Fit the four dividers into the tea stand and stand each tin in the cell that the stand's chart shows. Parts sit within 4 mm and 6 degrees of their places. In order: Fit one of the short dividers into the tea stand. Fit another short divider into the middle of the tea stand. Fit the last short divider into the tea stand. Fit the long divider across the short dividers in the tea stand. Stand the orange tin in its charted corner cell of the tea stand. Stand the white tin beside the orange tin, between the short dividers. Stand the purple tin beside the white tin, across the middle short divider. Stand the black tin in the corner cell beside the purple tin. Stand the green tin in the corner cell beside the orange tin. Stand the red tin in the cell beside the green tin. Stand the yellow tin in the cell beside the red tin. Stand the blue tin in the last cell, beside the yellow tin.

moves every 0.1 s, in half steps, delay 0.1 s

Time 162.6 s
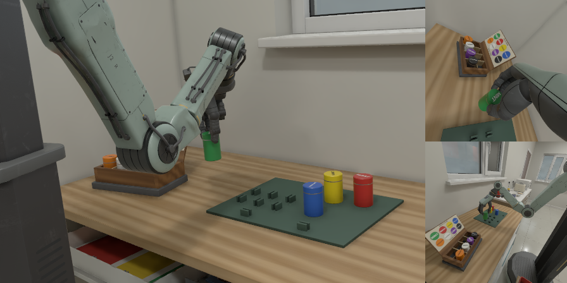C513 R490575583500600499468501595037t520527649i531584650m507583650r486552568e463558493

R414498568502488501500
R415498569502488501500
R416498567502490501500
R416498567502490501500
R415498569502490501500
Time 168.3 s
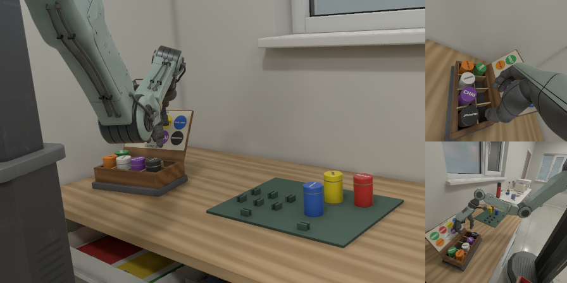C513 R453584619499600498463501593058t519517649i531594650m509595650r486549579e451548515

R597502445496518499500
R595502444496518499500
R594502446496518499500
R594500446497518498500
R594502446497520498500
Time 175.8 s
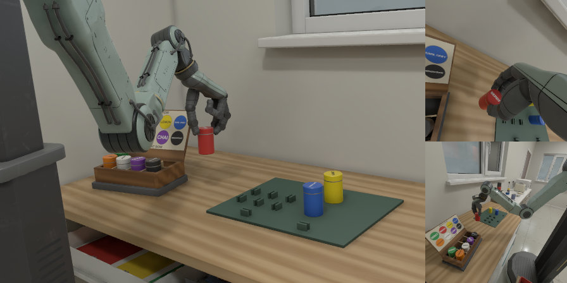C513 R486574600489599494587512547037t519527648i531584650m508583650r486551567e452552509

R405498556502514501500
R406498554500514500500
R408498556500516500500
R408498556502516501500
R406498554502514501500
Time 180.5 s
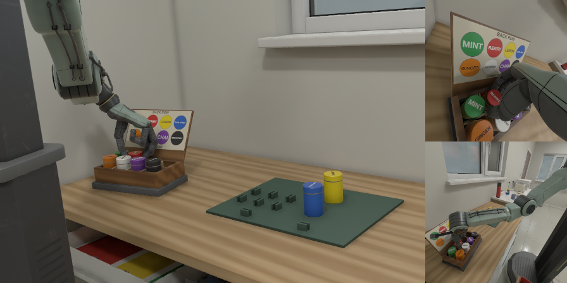C513 R433596631492600500598508520041t519524649i531586650m509584650r486551567e423526536

R505464496t500499500i500503500m500503500r500499503
R526460485t500497500i500504500m500504500r500498504
R550466470t500495500i500505500m500506500r500498507
R569476459r500499507
R583490453t501497500r500499507
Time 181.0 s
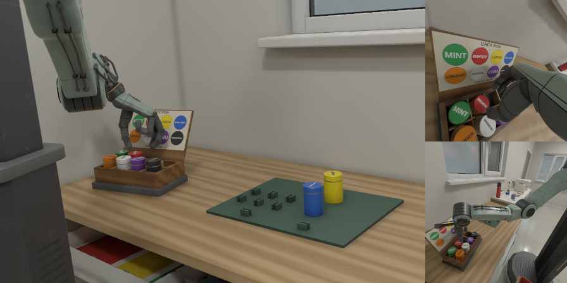C513 R440587627492600501598508521053t519520649i531592650m509592650r486549573e426532532

R593500447
R594502446r500499503
R595502444497500500500
R594502446r500500501
R593500447499502502500m499500500
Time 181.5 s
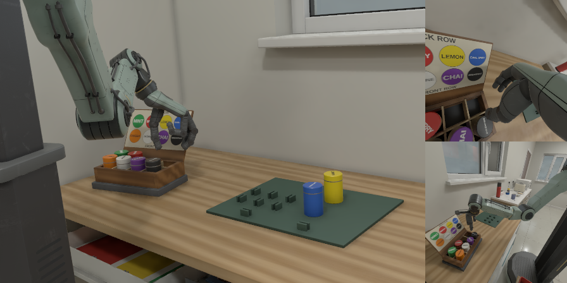C513 R466587612491600500597509521057t520518649i531594650m509594650r486548579e438546519

R593500447
R594502446
R592502444
R591500446
R593500447497502500500
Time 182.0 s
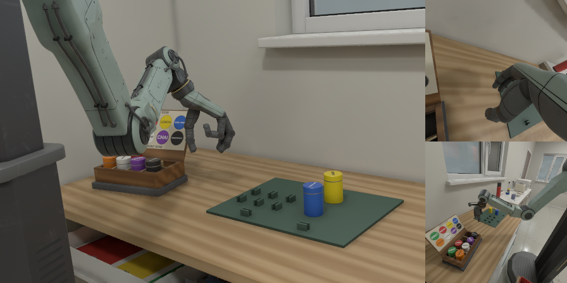C513 R491587597490600500598509520057t520518649i531594650m508594650r486548580e449553508

R593502447
R593500447
R591500446500500500500
R592500444
R592500444
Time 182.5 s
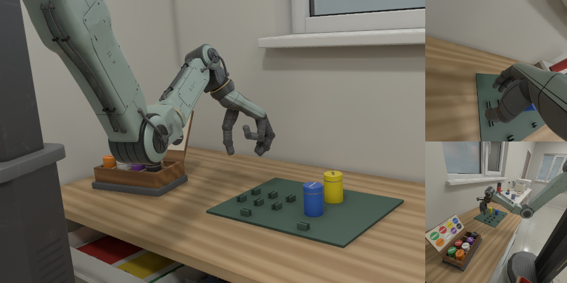C513 R517587582489599499598511519057t520518649i531594650m508594650r486548580e458556500

R593500447
R591500449499502502500
R593500447
R592500444
R591502446498500499500
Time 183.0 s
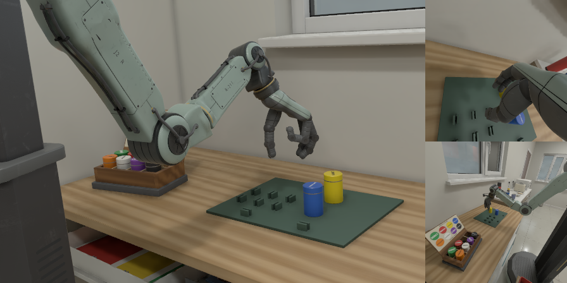C513 R543587567488599499597512519057t520518649i531594650m508594650r486548580e469556495

R586500450
R581500453
R565508461500502500500
R545516474
R525518487
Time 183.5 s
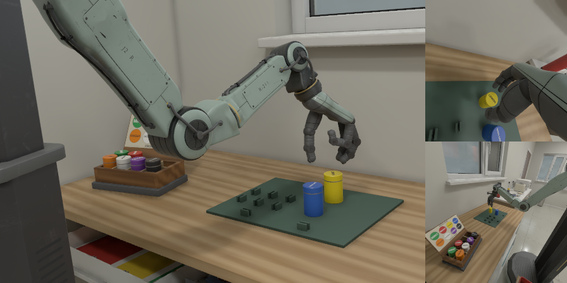C513 R564589554487599498597513518057t520518649i531594650m508594650r486548580e480553491

R509516494
R501512498
hold
hold
hold
R499514502
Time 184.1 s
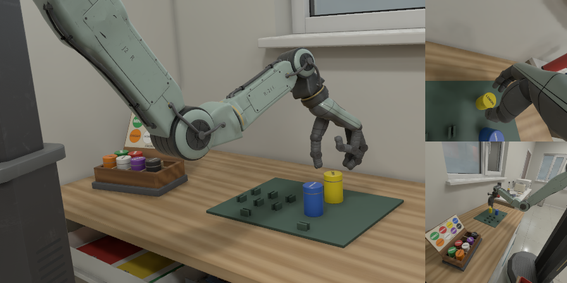C513 R566592553488599498598513518057t520518649i531594650m508594650r486548580e481552490

R499528502t500502500i500497500m500498500
R498532499t500505500i500494500m500495500
R500528500t500505500
R500522500t500505500i500494500m500495500
R500514500t500504500i500494500m500495500
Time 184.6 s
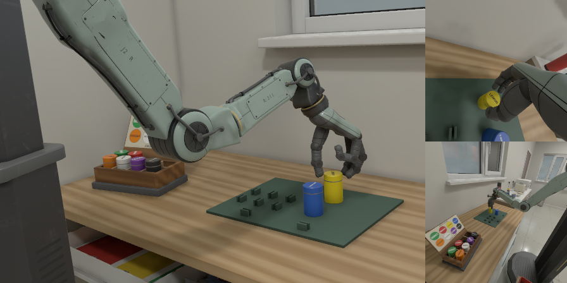C513 R566598553488599498598513518049t520521649i531589650m508590650r486548580e480553490

R500506500t500504500i500494500m500495500
Rt500504500i500494500m500495500
Rt500499500i500499500m500495500
Rm500495500
Rt500504499i500496499m500499499
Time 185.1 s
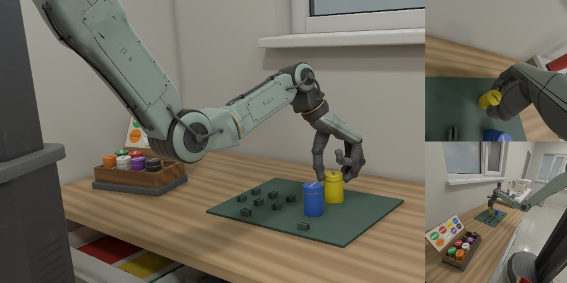C513 R566600553488599498598512518040t520524649i531583651m508583650r486548580e480553489

Rt500511499i500493499m500498499r500500498
Rt500512498r500500496
R498500499t501513498i499493499m500497499
Rm500496499r500500496
Rt502512498i498492498m500495498r500500497
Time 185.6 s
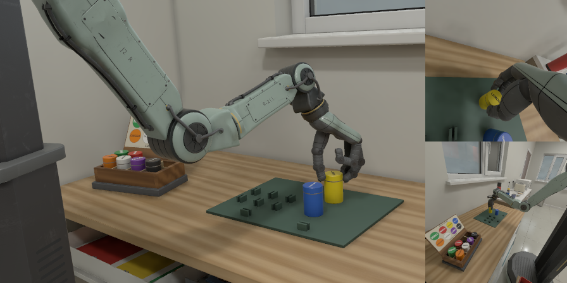C513 R566600553488599498598512518038t519525649i532583651m508583650r486548576e480554489

Rr500500497
Rr500501497
R500494500t502513498i499492498r500501497
R500484500r500501497
R500464500t502514498r500501497
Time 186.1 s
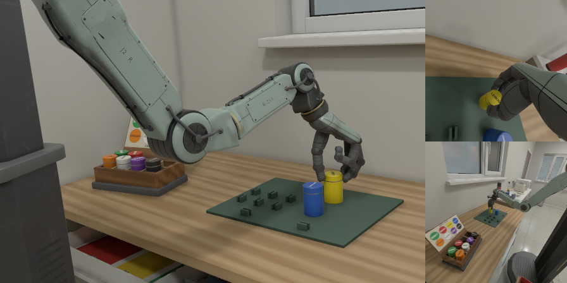C513 R566600553488599498598512518038t519525649i531582650m508582649r486549572e479554489

R500440500i499491498r500501497
R500432500t503515497m500495499r500501498
R499442502t503516496i499490497m500494498r500502499
R499464502
R500484500t502516497
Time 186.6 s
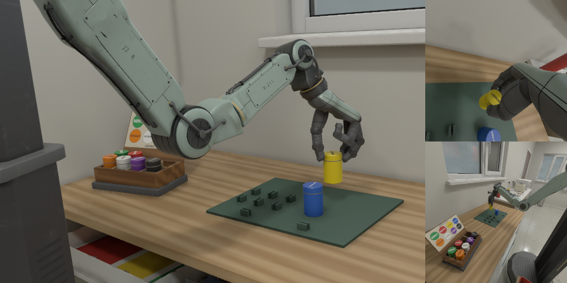C513 R566586553488599498598512518037t520526649i531582650m508582650r486551568e482552491

hold
hold
R500500500
R499490502
R495470504
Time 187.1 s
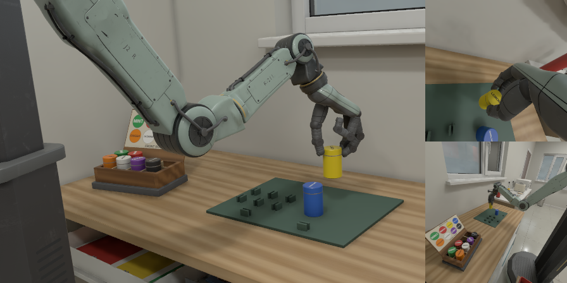C513 R566584553488599498598512518037t520526649i532582650m508582649r486552568e482551492

R476458515
R446462532
R422474546
R410488552
R409496554
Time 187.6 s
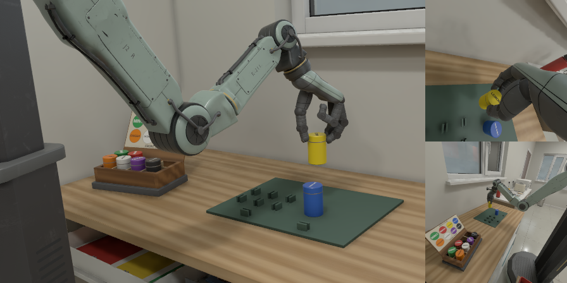C513 R555575559488599498598512518037t520526649i532582650m508582649r486552568e478551495

R410500552
R410498552
R410498552
R409498554499502502500
R409500554
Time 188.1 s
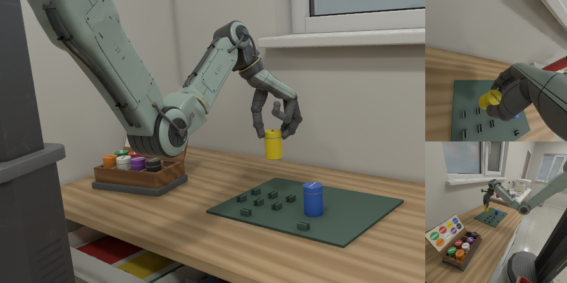C513 R530575574488599498598512518037t520526649i532582650m508582649r486552568e467553501

R409498554
R412498554
R412498554
R410498552
R410498552
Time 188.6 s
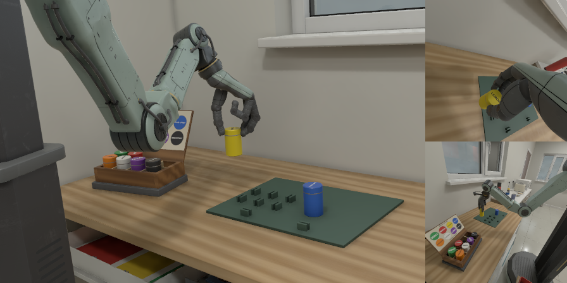C513 R505575589488599498598512517037t520526649i532582650m508582649r486552568e457552508

R409498554
R409498554
R410498552502502501500
R410498552
R410498552
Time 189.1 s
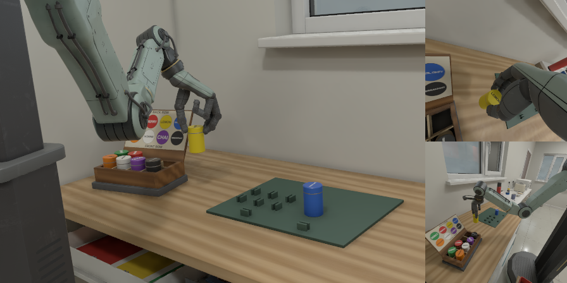C513 R480574604488599498598512516037t520526649i532582650m508582649r486552568e446547518

R410498552
R410498552
R414498550
R425498543
R442500534
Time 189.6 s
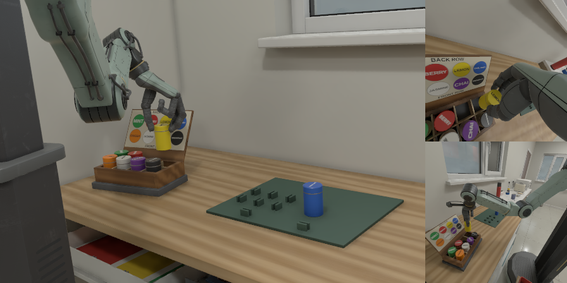C513 R455574619488599498598512516037t520526649i532582650m508582649r486552568e435537528

R459504524
R476508515
R491512506
R499510502
hold
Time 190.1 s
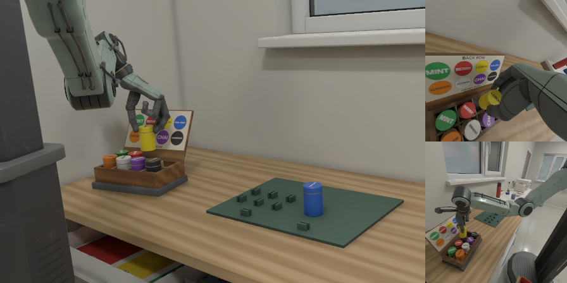C513 R445576625488599498598512516037t520526649i532582650m508582649r486552568e430532533

hold
hold
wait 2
R500508500500500497500t503516497i498489498m500495499
R498520499
R498530499
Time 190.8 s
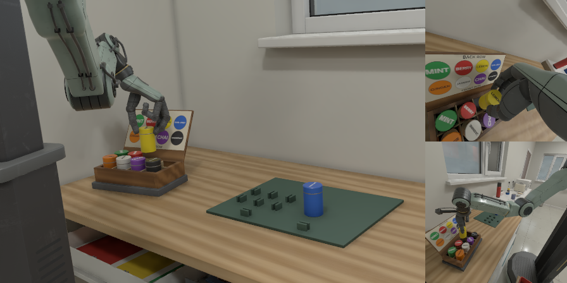C513 R445577625488599498598512516037t520526649i531582650m508582649r486552568e430532532

R500536500501502498500
R500536500
R500534500
R500540500
R501544498
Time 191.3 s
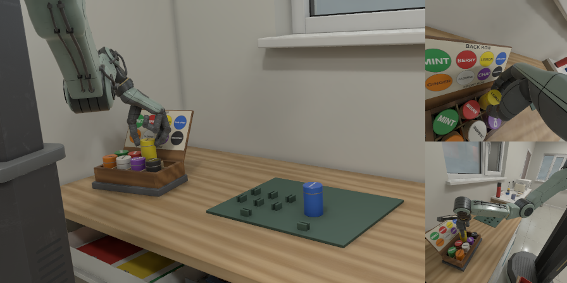C513 R445587625489599498598511515037t520526649i531582651m508582650r486552568e430533531

R500538500
R500528500
R500518500
R500510500
R500504500
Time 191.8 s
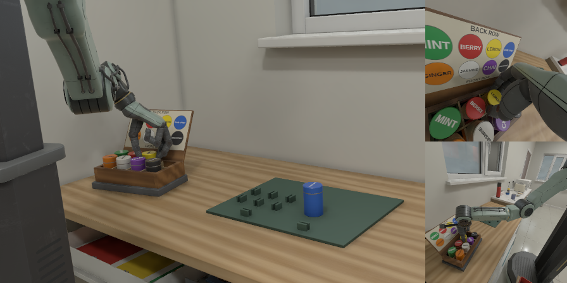C513 R445596625489599498598511515037t520526649i531582651m508582650r486552568e430534531

hold
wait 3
Rt501508499i499494499m500497499
R500498500t500499500i500499500m500499500
Ri500501500m500501500
hold
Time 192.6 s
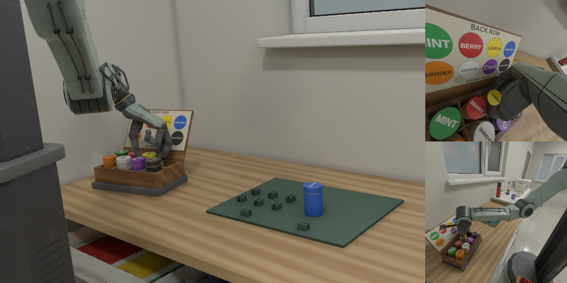C513 R445596625489599498598511515039t520524649i531583651m508582650r486552568e430534531

R500498500t501500500i500501500m500502500
R500494500t500499500i500501500
R501480498t500495500i500505500m500505500r500500501
R506466495t500499500i500503500m500502500r500498503
R527460478t500497500i500506500m500505500r500498505
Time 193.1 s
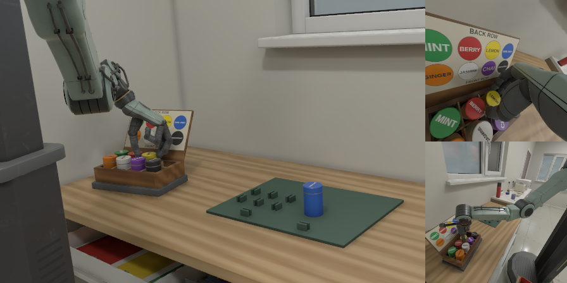C513 R445593624489599499598511515046t520521649i531587651m508586650r486552568e430534531

R549462459t499496500i499507499m500507500r500499506
R565476444499498502500t499495500m500507500r500499506
R577492435t499497500m500505500r500499506
R580502430t499500500r500498505
R580504430t500501500r500499503
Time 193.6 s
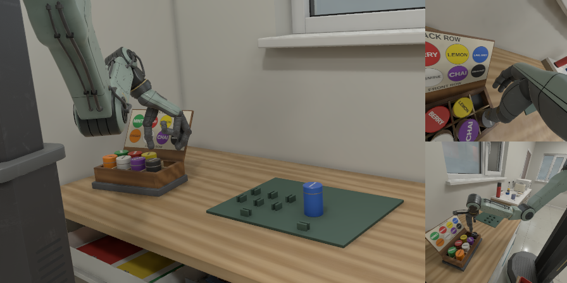C513 R461587611489599499598511516058t519517649i530594650m508594650r486549577e437545521

R579502432
R582502432
R582502432
R579502432
R579500432498498499500
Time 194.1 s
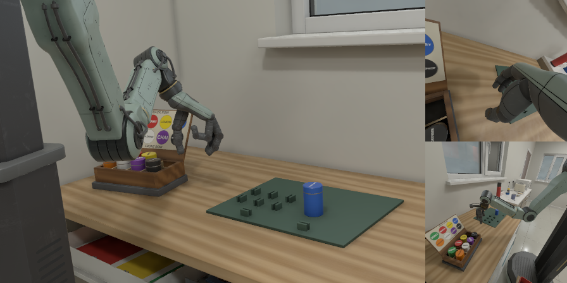C513 R483587592488599499598512516058t519518649i530594650m508595650r486548579e446555506

R579500432
R579502432
R581502433
R581500433500500500500
R579500432
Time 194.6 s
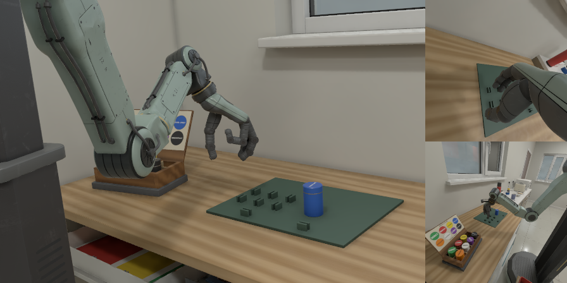C513 R505587573488599498598512517058t519518649i530594650m508595650r486548579e452561493

R579502432
R581500433498500499500
R578500434
R578502434
R579500432
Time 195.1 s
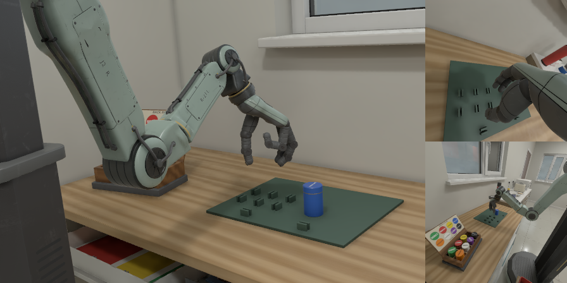C513 R527587554488599498598512518058t519518649i530594650m508595650r486548579e458563484

R579500432500498500500
R574502438
R565504444
R549510459
R531516473
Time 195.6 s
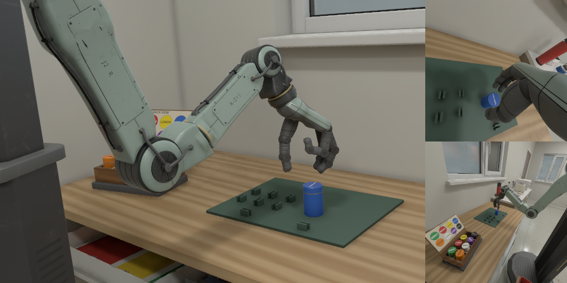C513 R547588537487599498597513518058t519518649i530594650m508595650r486548579e465563478

R515518486
R505516496
R500510500
R500504500
hold
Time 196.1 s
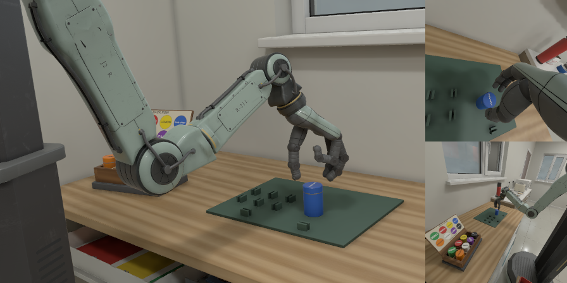C513 R550592535488599498597512518058t519518649i530594650m508595650r486548579e466563476

hold
R500514500
R500526500t500502500i500499500m500498500
R500530500t500505500i500495500m500495500
R500530500t500505500m500495500
R498524499t500505500i500495500m500495500
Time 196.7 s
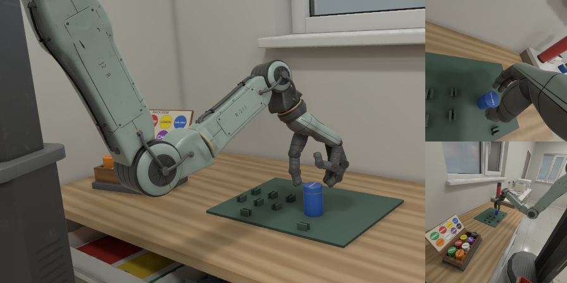C513 R550596535488599498598512518054t520519649i530593650m508593650r486548579e465564475

R498514499t500504500i500495500m500495500
R499506502t500504500i500495500m500495500
Rt500504500i500495500m500495500
Rt500504500i500495500m500495500
Rt500499500i500501500m500495500
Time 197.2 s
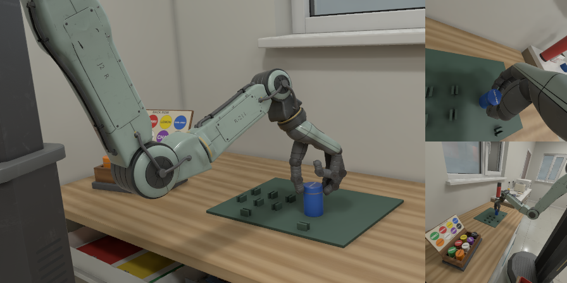C513 R550600535488599498598512518041t520525649i531585650m508584650r486548579e464564475

R500498500t500504499i500499500m500498499
R500488500t501511498i500496499m500497498r500500498
R500474500t501514497i500494499m500497498r500500496
R500452500t500510498i499495499
R500434500t500510498i499494499m500496499r500500496
R500438500m500495499r500500497
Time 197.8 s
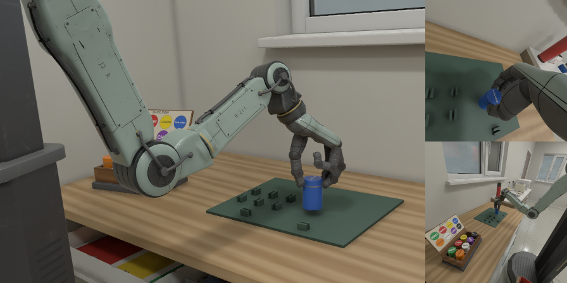C513 R550594535488599498598512518037t520527648i531585650m508583650r486548576e465563475

R500452500t501512498i499493499r500500497
R500474500t501513497i499492498m500494498r500501497
Rt502514497r500501497
Rr500501497
Rr500501497
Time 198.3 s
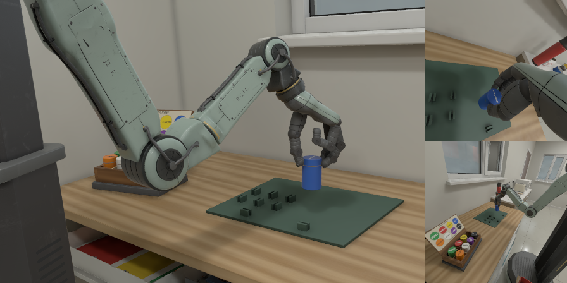C513 R550584535488599498598512518037t519528648i531585650m508583650r486549571e468562478

R500496500
R495478504
R486460512r500502499
R462460534
R438470556
